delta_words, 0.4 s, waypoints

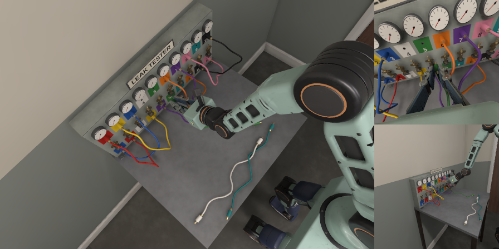R -117 784 399, -63 54 56, 66 -1 75, 13. Base. Camera 938, -9 93 36, 100 10 0

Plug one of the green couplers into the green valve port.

R right 10 down 62 away 28 close 13 B500500500
